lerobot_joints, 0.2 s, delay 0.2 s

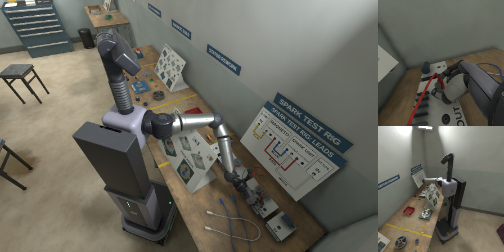R joints 80 47 -45 95 28 35 129, 13 -706 86, 27 -84 -47, -95 -31 1, 3, tips 15 27 90, 15 47 91, 6 38 53, -8 37 46. Torso joints 834. Base. Camera -432 -428 986, 66 19 -73, 30 -95 3
{"j1.pos": 79.6, "j2.pos": 46.7, "j3.pos": -45.0, "j4.pos": 95.1, "j5.pos": 27.7, "j6.pos": 34.7, "j7.pos": 128.8, "grip.pos": 3, "thumb_x.pos": 15.1, "thumb_y.pos": 27.2, "thumb_z.pos": 90.0, "index_x.pos": 15.5, "index_y.pos": 47.1, "index_z.pos": 91.2, "middle_x.pos": 5.7, "middle_y.pos": 37.6, "middle_z.pos": 52.9, "ring_x.pos": -8.3, "ring_y.pos": 36.9, "ring_z.pos": 46.3, "t1.pos": 834.0, "forward.pos": 0.0, "left.pos": 0.0, "turn_left.pos": 0.0}

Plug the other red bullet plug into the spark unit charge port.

{"j1.pos": 78.7, "j2.pos": 45.8, "j3.pos": -44.3, "j4.pos": 93.7, "j5.pos": 28.8, "j6.pos": 32.3, "j7.pos": 127.1, "grip.pos": 0, "thumb_x.pos": 16.0, "thumb_y.pos": 34.1, "thumb_z.pos": 86.9, "index_x.pos": 16.6, "index_y.pos": 40.8, "index_z.pos": 87.8, "middle_x.pos": 5.7, "middle_y.pos": 37.1, "middle_z.pos": 53.0, "ring_x.pos": -8.2, "ring_y.pos": 36.5, "ring_z.pos": 46.7, "t1.pos": 834.0, "forward.pos": -0.1, "left.pos": 0.2, "turn_left.pos": 0.0}
